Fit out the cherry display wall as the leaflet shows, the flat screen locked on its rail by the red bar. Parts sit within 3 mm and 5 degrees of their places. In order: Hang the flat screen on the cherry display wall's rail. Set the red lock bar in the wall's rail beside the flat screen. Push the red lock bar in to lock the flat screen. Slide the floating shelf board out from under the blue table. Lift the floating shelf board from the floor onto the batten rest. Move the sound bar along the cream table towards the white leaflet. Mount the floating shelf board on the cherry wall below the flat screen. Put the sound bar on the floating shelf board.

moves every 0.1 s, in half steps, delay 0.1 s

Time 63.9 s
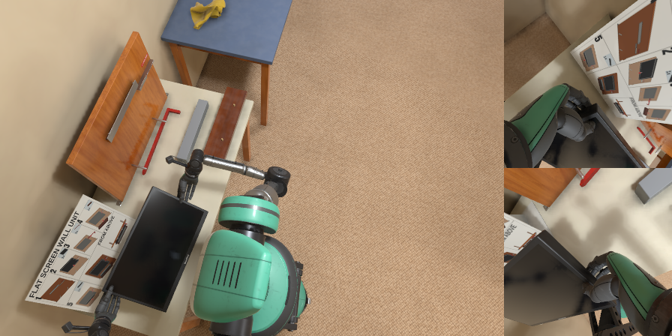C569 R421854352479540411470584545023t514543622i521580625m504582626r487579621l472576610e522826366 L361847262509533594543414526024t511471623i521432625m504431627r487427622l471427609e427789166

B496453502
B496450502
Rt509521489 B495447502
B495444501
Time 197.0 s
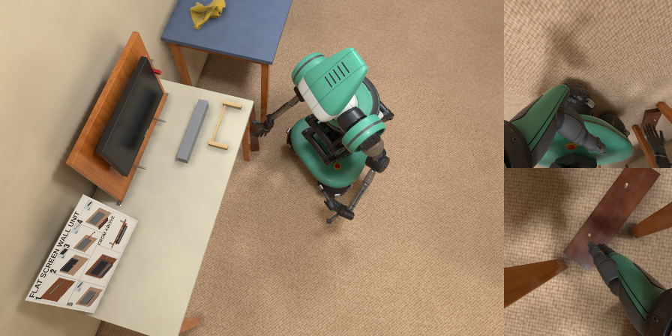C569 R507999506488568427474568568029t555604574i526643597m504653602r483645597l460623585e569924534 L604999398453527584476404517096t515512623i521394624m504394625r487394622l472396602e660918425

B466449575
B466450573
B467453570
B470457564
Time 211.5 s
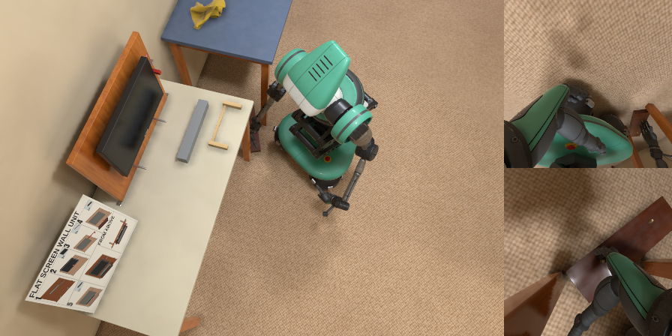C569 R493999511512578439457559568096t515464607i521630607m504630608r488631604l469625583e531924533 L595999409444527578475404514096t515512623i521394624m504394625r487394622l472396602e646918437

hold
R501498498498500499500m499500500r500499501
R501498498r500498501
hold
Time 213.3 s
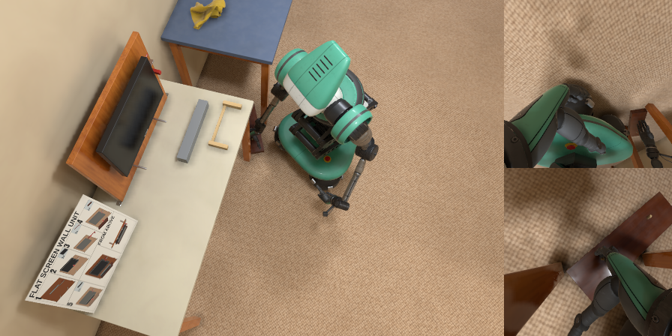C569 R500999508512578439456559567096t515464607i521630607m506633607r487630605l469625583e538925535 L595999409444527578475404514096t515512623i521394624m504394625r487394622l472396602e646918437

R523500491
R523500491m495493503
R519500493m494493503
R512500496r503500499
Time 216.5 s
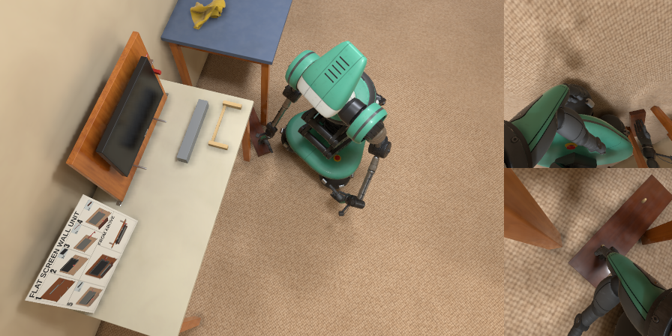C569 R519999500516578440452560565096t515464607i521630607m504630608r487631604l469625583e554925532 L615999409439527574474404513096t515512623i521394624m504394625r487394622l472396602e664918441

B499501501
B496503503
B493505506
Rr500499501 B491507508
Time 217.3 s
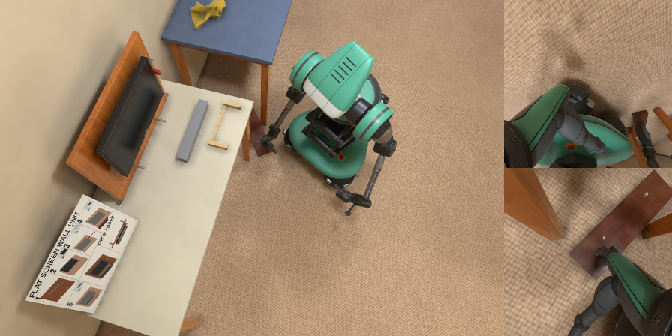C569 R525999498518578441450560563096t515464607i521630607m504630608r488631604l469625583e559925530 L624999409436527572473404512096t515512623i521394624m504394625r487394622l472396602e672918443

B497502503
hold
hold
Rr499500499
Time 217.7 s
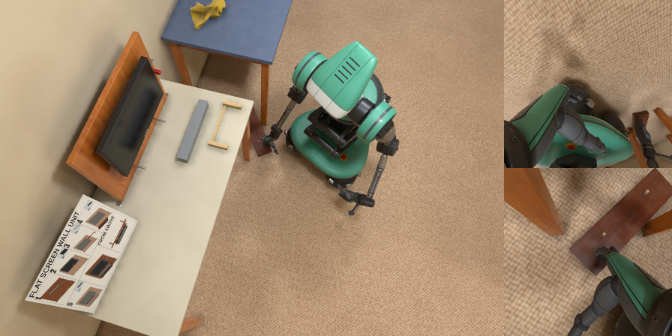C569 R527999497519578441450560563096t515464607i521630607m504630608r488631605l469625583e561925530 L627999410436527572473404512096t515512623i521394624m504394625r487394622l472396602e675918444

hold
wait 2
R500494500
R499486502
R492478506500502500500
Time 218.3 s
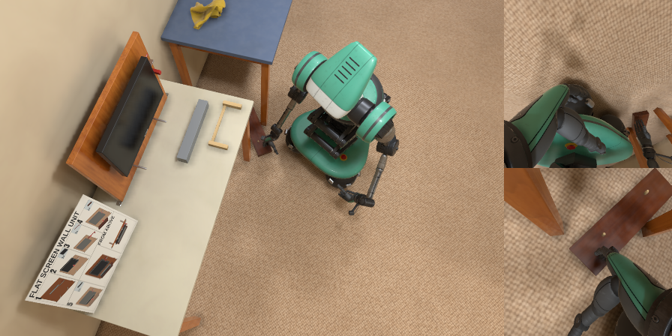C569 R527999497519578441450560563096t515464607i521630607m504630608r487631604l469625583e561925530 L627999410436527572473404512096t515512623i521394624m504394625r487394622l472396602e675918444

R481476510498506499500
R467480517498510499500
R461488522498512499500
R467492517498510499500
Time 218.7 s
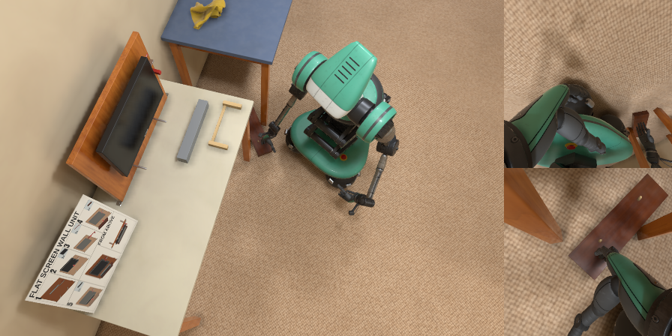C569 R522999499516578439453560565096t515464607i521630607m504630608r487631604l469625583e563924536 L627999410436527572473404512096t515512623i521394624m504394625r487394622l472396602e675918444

R477496512498506499500
R488498505
hold
hold
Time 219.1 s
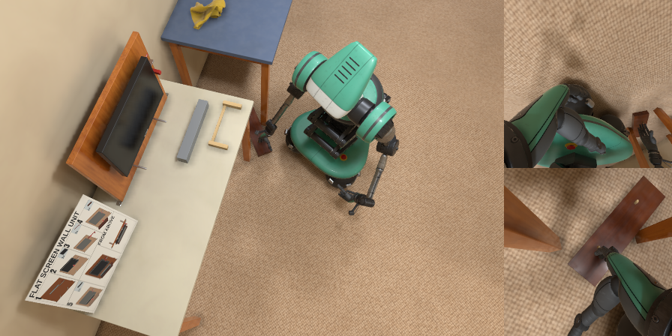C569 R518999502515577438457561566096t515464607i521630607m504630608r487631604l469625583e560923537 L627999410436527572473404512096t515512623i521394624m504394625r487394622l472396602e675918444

hold
B497498504
B490491517
B479481535
B470472551
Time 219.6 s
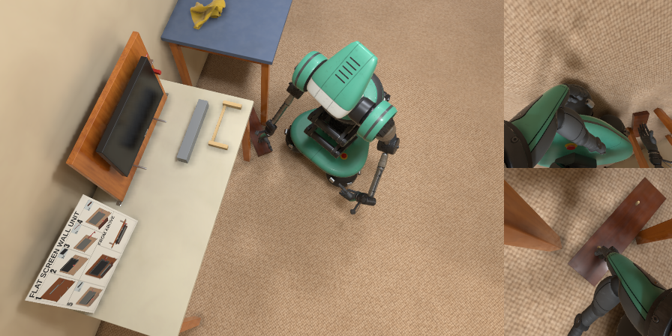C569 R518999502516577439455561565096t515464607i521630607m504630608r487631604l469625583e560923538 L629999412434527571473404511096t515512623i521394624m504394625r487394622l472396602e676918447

B464466562
B461463567
B462464566
B466468558
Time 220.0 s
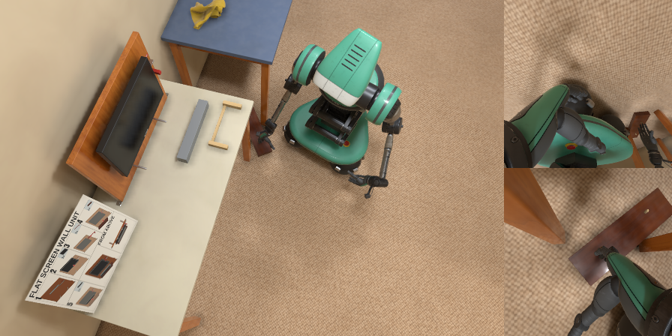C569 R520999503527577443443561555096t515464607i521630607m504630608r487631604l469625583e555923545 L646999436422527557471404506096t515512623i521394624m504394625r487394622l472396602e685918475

B474476546
B483485529
hold
hold
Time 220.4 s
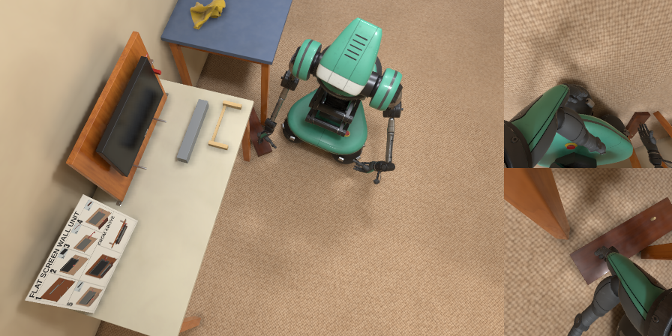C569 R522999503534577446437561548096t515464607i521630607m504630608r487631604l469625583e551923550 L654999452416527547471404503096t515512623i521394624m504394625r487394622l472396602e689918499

hold
hold
hold
hold
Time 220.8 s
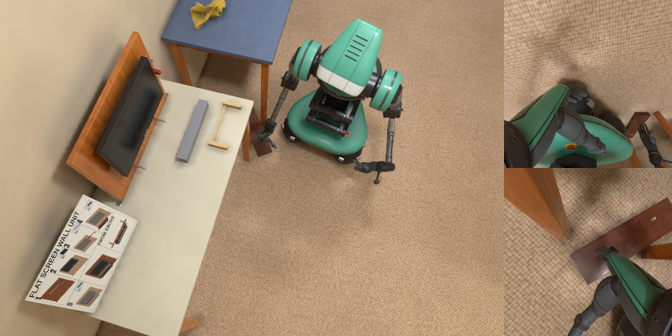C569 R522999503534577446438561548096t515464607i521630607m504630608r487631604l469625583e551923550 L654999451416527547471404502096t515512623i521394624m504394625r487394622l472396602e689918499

hold
hold
R493500504501496502500
R486502511504492502500
R475506517507486503500
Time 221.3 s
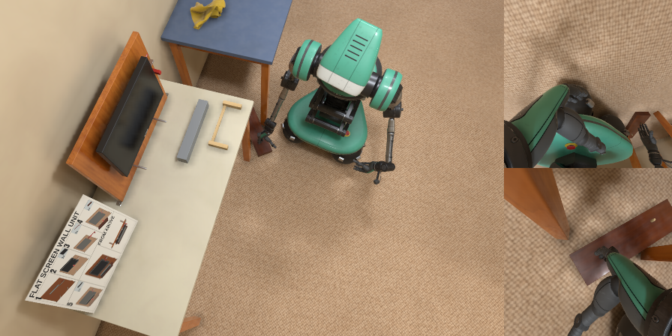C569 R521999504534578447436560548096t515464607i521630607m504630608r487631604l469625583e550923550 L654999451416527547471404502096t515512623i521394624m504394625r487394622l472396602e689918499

R470510523508482505500
R469512522509482506500
R475514520508486505500
R486518511504492502500
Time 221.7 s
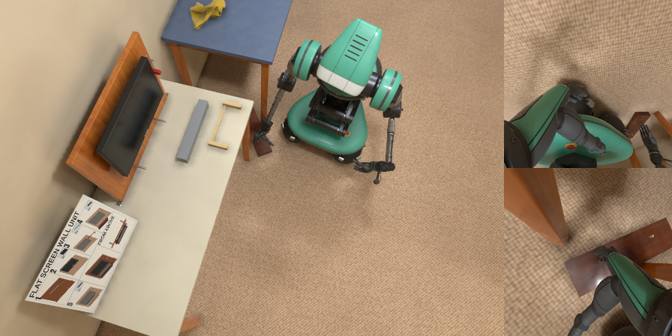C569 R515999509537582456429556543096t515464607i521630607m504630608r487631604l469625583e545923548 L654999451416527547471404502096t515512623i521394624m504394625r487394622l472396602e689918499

R496520505
R503518498
R505514497499500498500
R509508495
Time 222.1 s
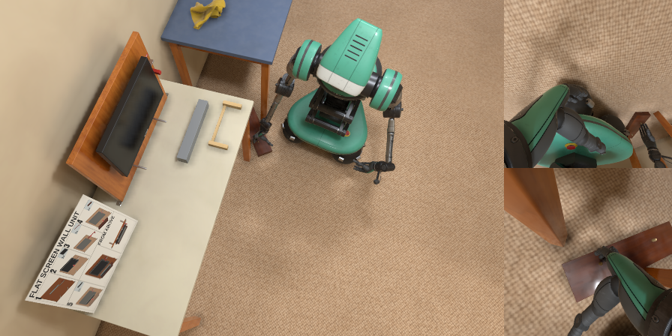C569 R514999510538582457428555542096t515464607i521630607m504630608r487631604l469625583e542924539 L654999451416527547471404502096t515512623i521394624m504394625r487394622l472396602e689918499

R510504494
R514502492m500500501
R512502493498500497500r501500501
Rm499499503
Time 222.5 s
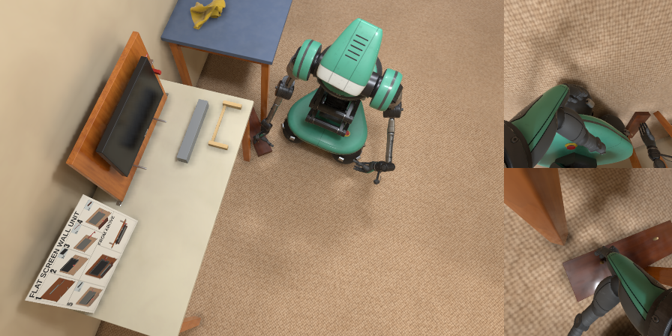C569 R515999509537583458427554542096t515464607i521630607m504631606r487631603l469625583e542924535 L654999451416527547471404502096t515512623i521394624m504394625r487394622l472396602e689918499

R513500494
Rm499500503
hold
hold
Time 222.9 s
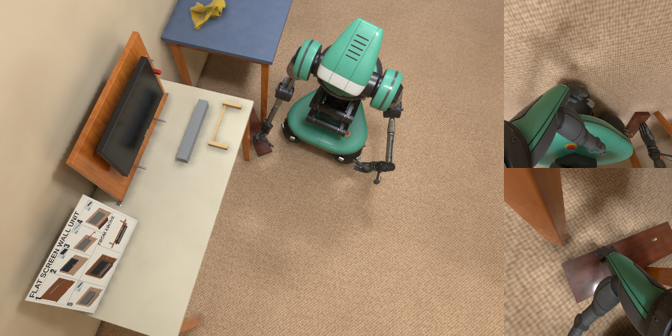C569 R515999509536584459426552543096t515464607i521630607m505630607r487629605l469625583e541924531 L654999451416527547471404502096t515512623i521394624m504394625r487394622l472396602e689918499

R513496494r501502500
R511496495r500503500
R509494499493492493500m498502503
R510494501
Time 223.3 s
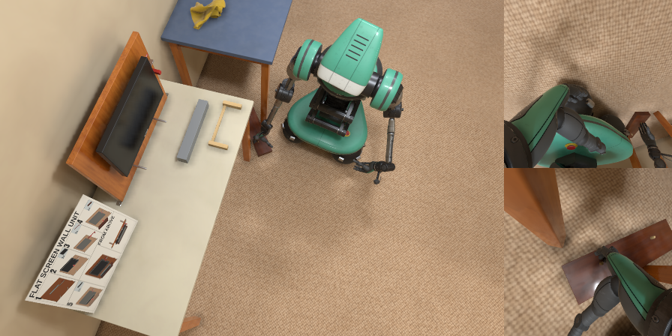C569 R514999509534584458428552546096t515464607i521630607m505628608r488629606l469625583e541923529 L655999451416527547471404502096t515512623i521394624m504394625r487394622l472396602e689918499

R513492499m498504502r500504498
R518494498m498504501r500505497
R520494497m498505501
R520494497493488493500m498504501r500503498
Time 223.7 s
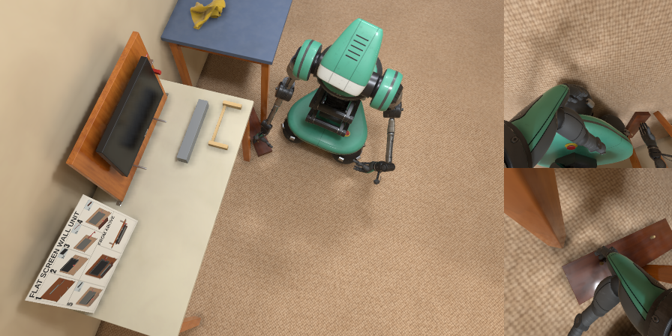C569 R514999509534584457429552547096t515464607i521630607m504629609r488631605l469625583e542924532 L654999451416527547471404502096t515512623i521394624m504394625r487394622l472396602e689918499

R520494497m498504501
Rr500499500
Rr500498501
Rr500498501
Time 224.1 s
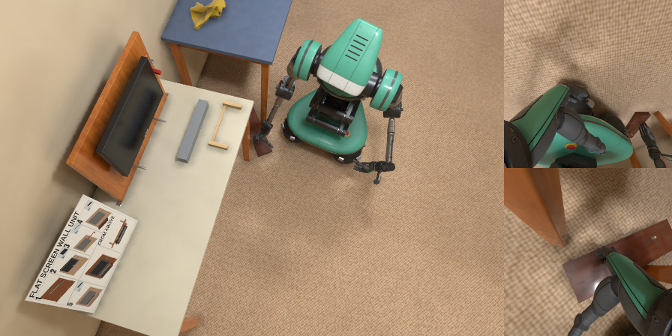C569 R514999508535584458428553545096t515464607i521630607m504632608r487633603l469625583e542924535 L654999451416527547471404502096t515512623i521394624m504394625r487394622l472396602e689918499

R513496499
Rm499501502
R511494498m499501501
Rm500501501
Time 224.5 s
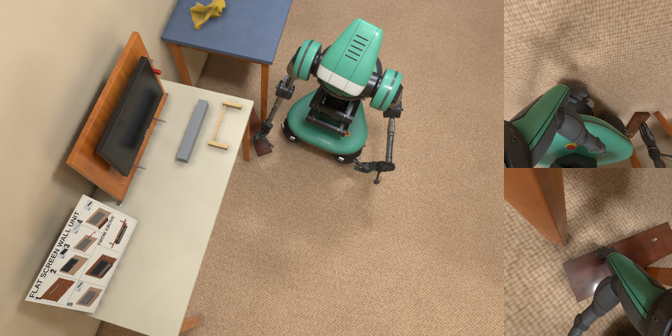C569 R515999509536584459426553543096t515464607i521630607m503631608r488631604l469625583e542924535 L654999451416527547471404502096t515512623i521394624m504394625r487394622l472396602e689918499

R509494499
R511494498m500500501
hold
Rm500498502
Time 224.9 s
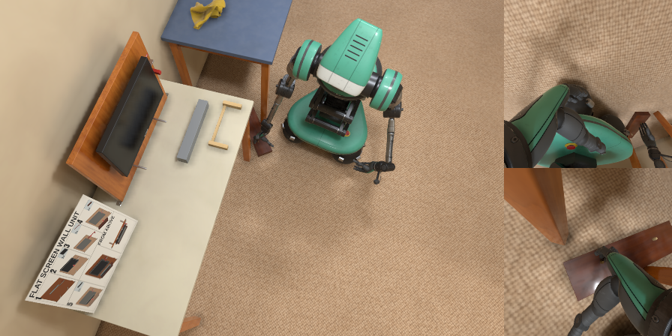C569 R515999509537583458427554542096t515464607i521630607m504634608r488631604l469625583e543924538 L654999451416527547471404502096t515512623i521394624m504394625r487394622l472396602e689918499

Rm500497502
R506498499m500496502
Rm500495502
hold
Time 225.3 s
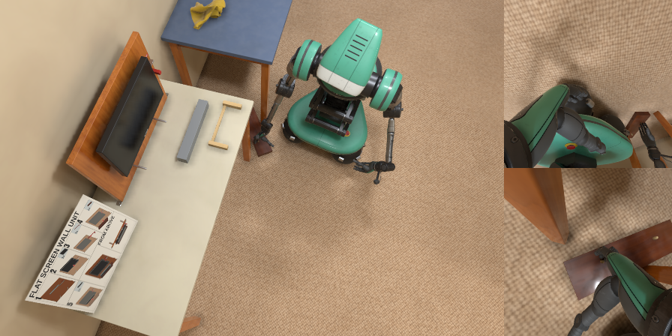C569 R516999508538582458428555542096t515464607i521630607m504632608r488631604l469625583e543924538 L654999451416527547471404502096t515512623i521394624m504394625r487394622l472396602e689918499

R505498497
R507498496m500499500
R514498492m500501499r500499501
R519500486r500498501
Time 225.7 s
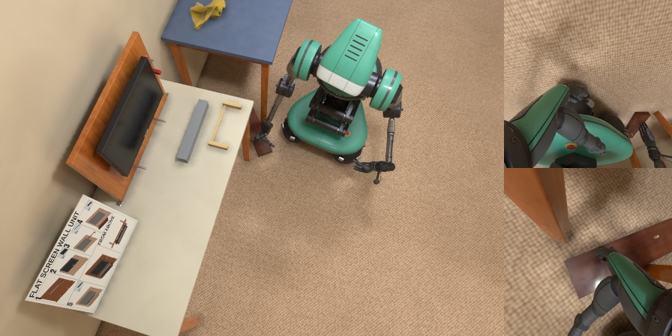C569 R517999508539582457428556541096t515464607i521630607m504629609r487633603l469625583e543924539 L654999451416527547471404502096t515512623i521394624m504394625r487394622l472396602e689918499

R523500481r501497502
R526500477r502495503
R526500474r503495503
R525500480r501498501
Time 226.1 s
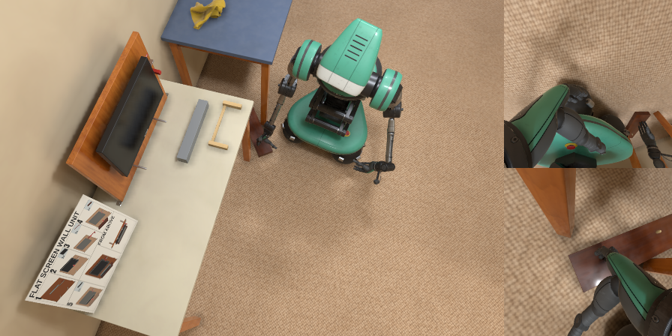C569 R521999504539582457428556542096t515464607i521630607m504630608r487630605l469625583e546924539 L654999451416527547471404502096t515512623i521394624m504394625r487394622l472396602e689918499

R525500480r500501500
R525500480r500502499
R525500480
R525500480
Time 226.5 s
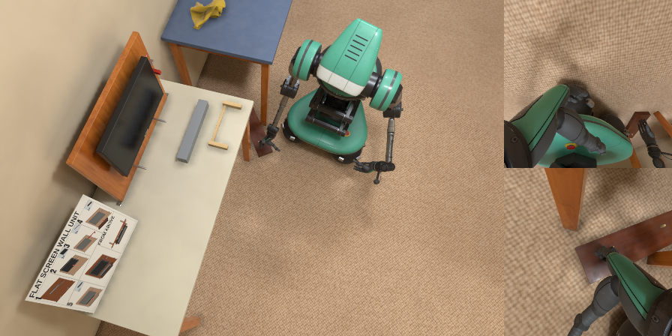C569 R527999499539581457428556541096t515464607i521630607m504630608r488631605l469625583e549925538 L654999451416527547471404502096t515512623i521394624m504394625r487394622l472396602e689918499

R525500480
R527500479
R526500482
R526500482
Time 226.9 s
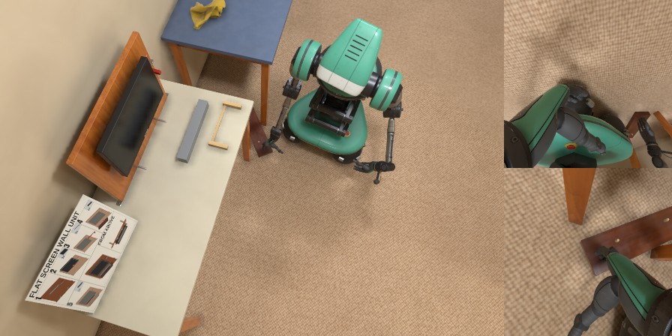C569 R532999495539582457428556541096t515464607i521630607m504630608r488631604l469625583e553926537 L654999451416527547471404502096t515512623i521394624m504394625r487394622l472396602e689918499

R526500482
R525498480
R523498481
R519500486
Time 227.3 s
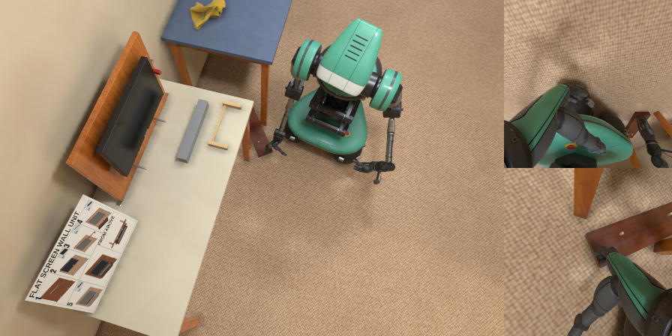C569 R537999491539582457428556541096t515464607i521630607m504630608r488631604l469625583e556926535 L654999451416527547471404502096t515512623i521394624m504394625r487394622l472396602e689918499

R514500489
R507500493
hold
hold
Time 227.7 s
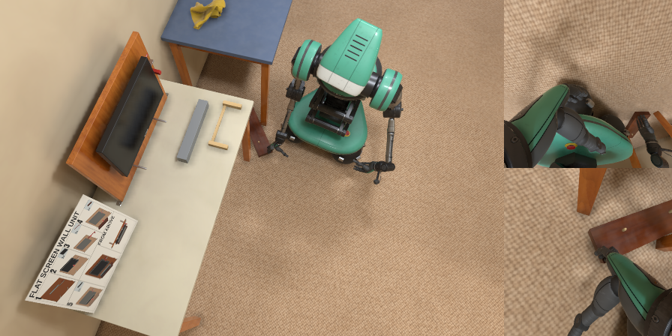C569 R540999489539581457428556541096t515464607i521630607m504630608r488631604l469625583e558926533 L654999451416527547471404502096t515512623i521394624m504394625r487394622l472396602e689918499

hold
Lt500501500i500498500
Lt500507497i500492496m500496497r500498499
Lt500515492i500485492m500488493r500491495l500496497
Lt502519487i500480486m500482488r500487492l500491494
Lt500517487i500481485m500481487r500480486l498483486
Lm500488490l497482483
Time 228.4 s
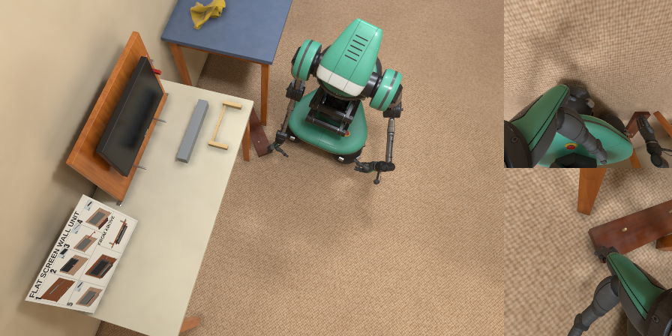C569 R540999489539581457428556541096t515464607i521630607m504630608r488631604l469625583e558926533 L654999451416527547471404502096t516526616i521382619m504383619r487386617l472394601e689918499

Lt496505495i500494494m500493494r500490492
Lr500495496l499494493
Lt499501499l499496496
R500496500 L497504499497500499500t502500499
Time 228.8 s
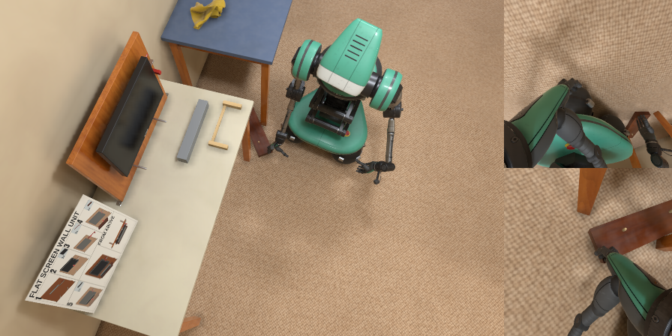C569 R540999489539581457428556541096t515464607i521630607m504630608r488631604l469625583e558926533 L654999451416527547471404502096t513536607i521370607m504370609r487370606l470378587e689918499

R500486500 L494514499493502497500
R503472501e509498546 L489530497488506491500
R505458497499500498500e508494563 L482548494480510486500
R516452492496498493500e500492566 L478560495475512482500e486506497
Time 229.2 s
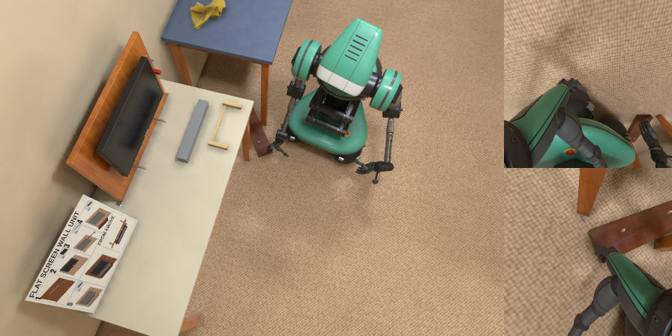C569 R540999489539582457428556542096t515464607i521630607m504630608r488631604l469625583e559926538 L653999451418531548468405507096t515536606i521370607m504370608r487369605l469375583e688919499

R528452485493498488500e487490559 L476568496472512482500e494504494
R536456482492498486500e474488549 L474570492470512481500e490506492
R541458482492498484500e476490541 L474570495470514478500e488506488
R541460482491496482500 L474570495470512478500e483508487
